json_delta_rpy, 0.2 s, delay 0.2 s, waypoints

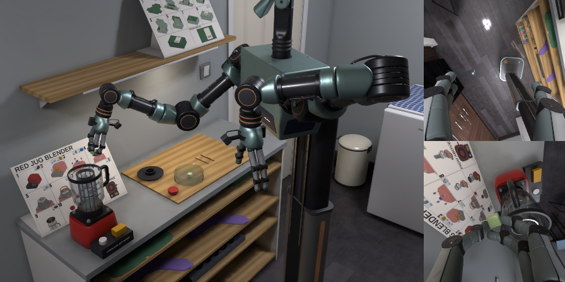R 682 -307 330, 39 3 -92, -22 97 -6, 4, tips 0 -15 146, 12 17 145, -12 -6 136. L 314 326 506, 0 0 -100, 0 -100 0, 126, tips 0 75 145, 12 -74 147, -12 -74 147. Base. Camera 772 1291 1158, -30 -83 -46, -94 35 -2

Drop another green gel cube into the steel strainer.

{"right": {"position": {"x": 45.7, "y": 56.2, "z": -4.0}, "rotation": {"roll": -0.1, "pitch": 2.5, "yaw": -1.6}, "grip": 0.00, "thumb": {"thumb_x": 0.0, "thumb_y": 4.2, "thumb_z": -1.6}, "index": {"index_x": 0.0, "index_y": -5.2, "index_z": -1.8}, "middle": {"middle_x": 0.0, "middle_y": -0.2, "middle_z": -0.1}}, "left": {"position": {"x": 0.1, "y": 0.2, "z": -0.1}}, "base": {"forward": -0.2, "left": 0.1, "turn_left": 0.0}}
